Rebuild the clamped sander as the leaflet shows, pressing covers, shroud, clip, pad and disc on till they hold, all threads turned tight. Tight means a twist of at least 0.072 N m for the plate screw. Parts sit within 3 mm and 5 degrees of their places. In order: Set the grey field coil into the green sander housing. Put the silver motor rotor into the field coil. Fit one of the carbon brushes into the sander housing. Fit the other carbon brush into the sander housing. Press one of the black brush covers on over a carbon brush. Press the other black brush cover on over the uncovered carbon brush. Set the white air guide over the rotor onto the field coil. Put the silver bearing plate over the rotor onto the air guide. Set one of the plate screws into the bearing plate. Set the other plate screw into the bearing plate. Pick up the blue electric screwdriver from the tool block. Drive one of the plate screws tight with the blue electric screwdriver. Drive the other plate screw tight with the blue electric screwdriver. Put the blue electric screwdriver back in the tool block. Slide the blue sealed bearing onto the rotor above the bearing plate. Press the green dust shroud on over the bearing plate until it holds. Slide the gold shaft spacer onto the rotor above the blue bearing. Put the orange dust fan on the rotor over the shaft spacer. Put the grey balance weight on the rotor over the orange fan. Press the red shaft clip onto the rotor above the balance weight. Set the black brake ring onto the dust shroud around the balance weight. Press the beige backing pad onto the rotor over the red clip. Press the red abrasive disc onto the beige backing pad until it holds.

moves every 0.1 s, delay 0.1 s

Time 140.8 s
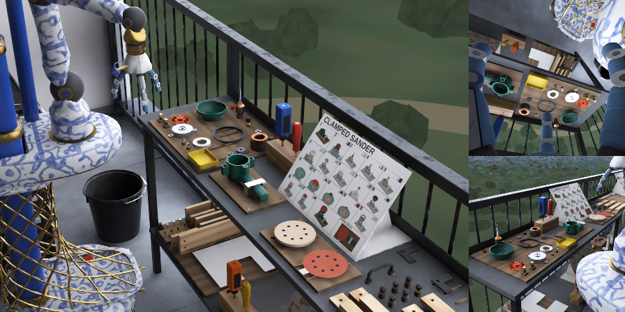C530 R426742762500600501466500594142t500418647i571541647m429541647e352667792

hold
B503496502
B510487509
B519475517
B527464525
B533457529
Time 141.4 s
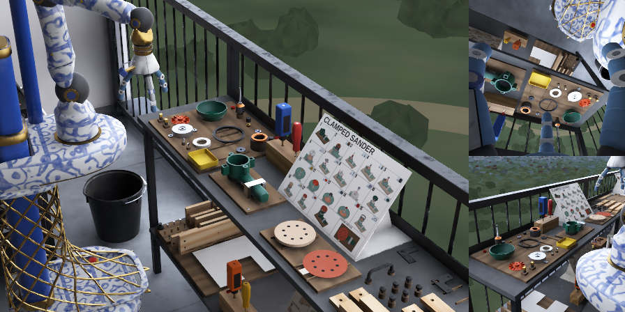C530 R434741760501600501462500593142t500418647i571541647m429541647e357667789

B536454531
B535455531
B531460528
B524469521
B515481513
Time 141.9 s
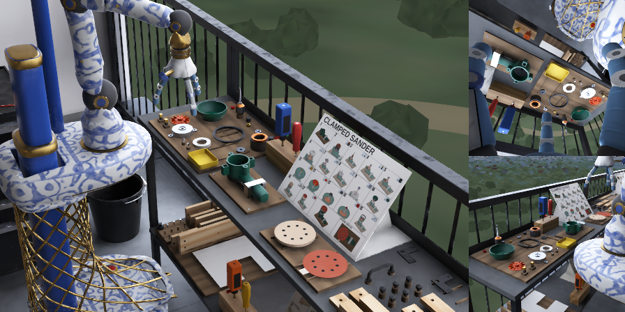C530 R462742755500600501453499588142t500418647i571541647m429541647e382667775

hold
hold
hold
hold
hold
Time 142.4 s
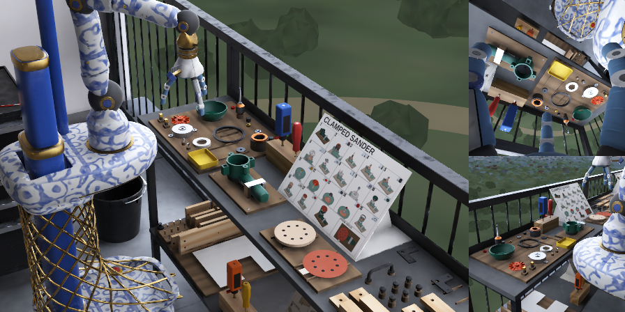C530 R465742755500600501451500587142t500418647i571541647m429541647e387667773

hold
R509509511500501500500t500501500i499500500m501500500
R519519522500503500500t500507500i494497500m506497500
R527526530500504500500t500512500i490494500m510494500
R529528533500505499500t500511500i491494500m509494500
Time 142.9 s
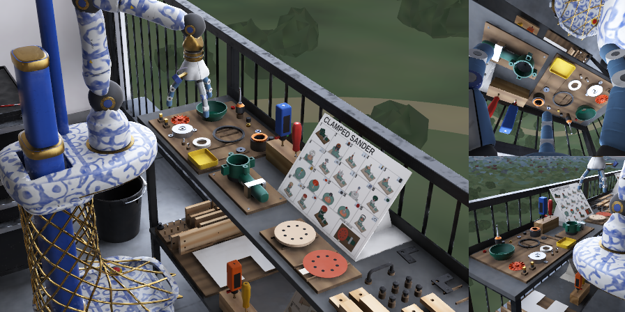C530 R471747760500600501454499589139t500423647i567539647m433539647e391666774

R530529535500505499500t500509499i491495499m509495499
R530529536500505500500t500506500i491495500m509495500
R530530536500505499500t500505500i490495500m509495500
R530530535500505499500t500505500i490494500m510494500
R530530535501505499500t500507500i490494500m510494500
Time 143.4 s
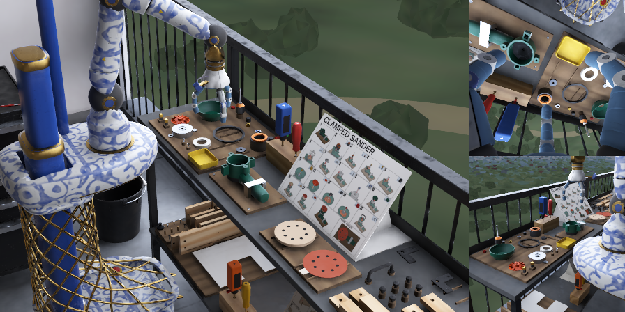C530 R486762779500600500462500593107t500436647i552530647m448530647e410667781

R531529536501505499500t500508500i491495500m509495500
R531530535500505499500t500508500i496498500m504498500
R530530535500505499500t500508500i497498500m503498500
R531530535501505499500t500508500
R531529535501505499500t500508499i484491497m516491497
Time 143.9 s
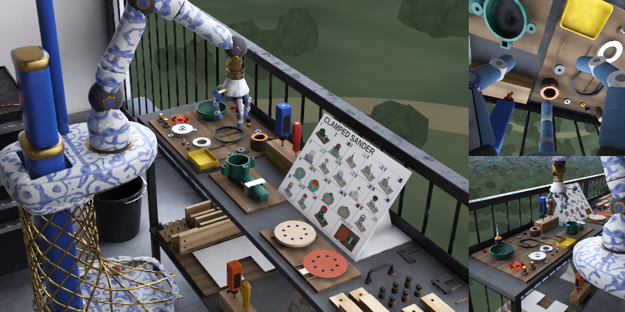C530 R501778797499600500471500596085t500448647i543525647m457525647e430674792

R531530536500505498500t500501500i499499500m501499500
R530530536500505498500t500501500i502501500m498501500
R530529535501505499500
R529528534501504499500
R525524529500504499500
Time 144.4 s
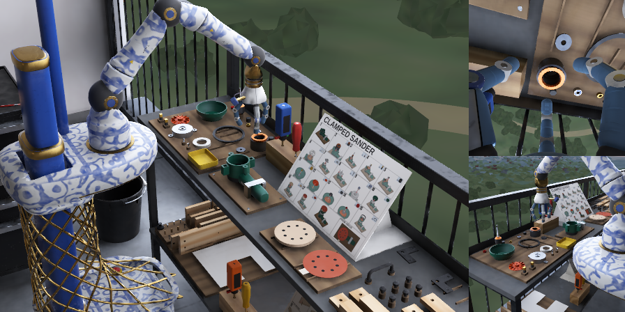C530 R517793815499600500480500598079t500452647i541523646m459523646e447687803

R519518522500503499500
R511510512
hold
hold
hold
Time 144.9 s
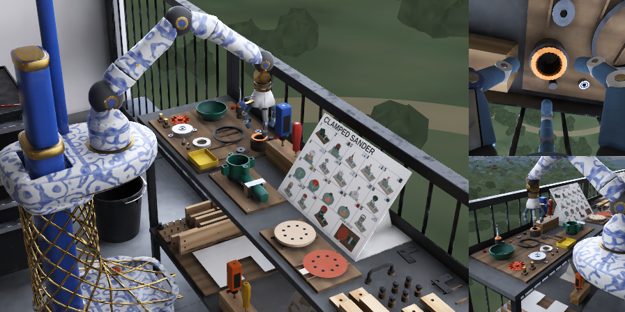C530 R524800823500600500483500599080t500452647i541524646m459524646e455697809

hold
R497507499501500500500e500501503
R495515498
R496519499
R498520500
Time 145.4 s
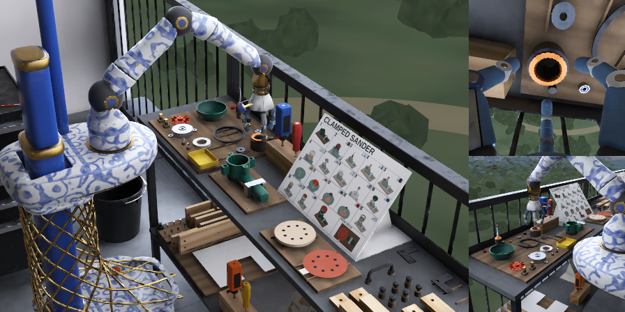C530 R522804823500600501483499599080t500452647i541524646m459524646e455697809

R499517500
R500512500
R500505500
hold
hold
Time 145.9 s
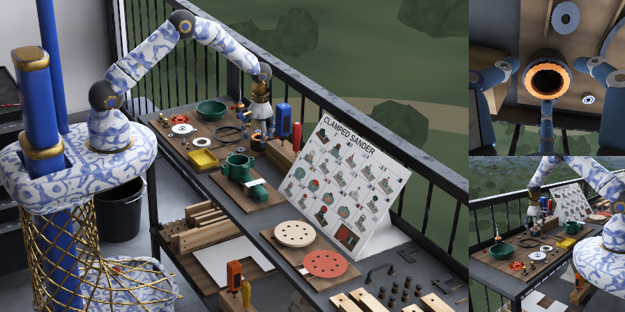C530 R522810823500600501483499599080t500452647i541524646m459524646e458701810

Rt500503500i498499500m502499500
Rt500505500i496498500m504498500
Rt500505500
Rt500505500i496497500m504498500
Rt500505500i496497500m504498500
Rt500505500i496498500m504498500
Rt500505500i496498500m504497500
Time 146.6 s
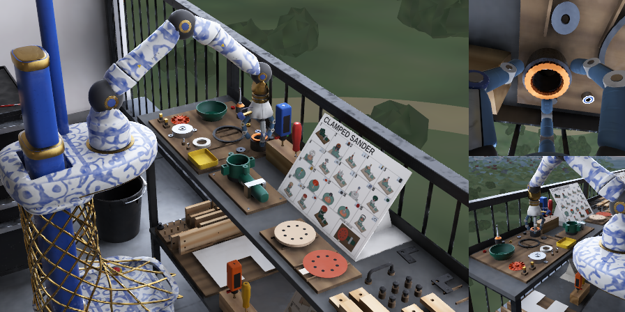C530 R522810823500600501483499599068t500459647i536521646m463521646e457700810

Rt500505500i499500500m504497500
Rt500500499m504497500
R500500500t500499500i501500500m504498500
Rt500503499i497497499m503499499
Rt500508498i492495498m506497498
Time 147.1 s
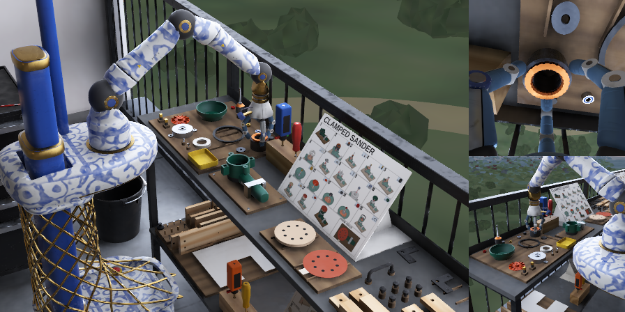C530 R522810823500600501483499599062t500462646i535520647m468518647e457700810

Rt500511498i487493497m511494497
Rm511493497
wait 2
R499491498
R497482495
R494477490
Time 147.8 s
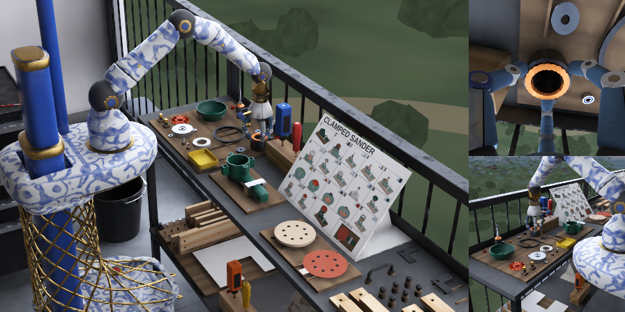C530 R522809823500600501483499599059t500464647i534520646m469518646e457700810

R490476485
R485475477
R480475470
R476475464
R474477460
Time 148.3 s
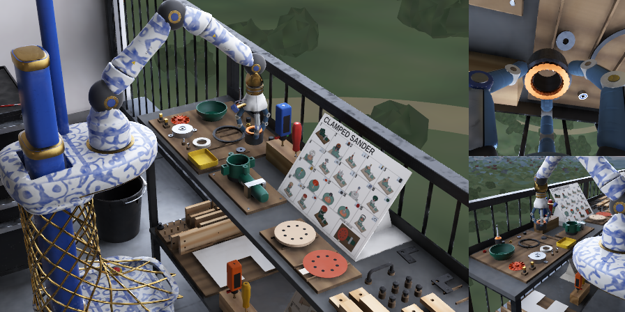C530 R516798813501600501483499599059t500464647i533520646m468518646e449689804

R474478457
R476479456
R481480454
R486482452
R494488450
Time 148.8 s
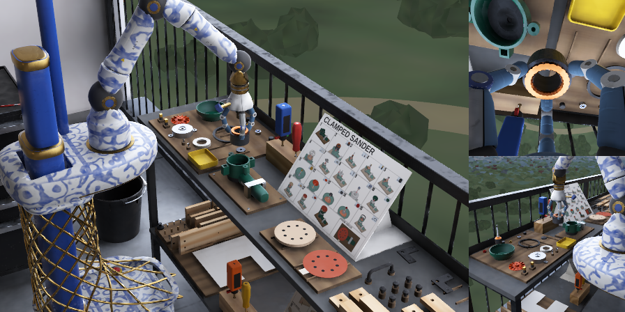C530 R503787791501600501483499598059t500464647i533520646m469518646e437677792

R500496451e504501488
R504508464
R503516480
R501512492
R500504498
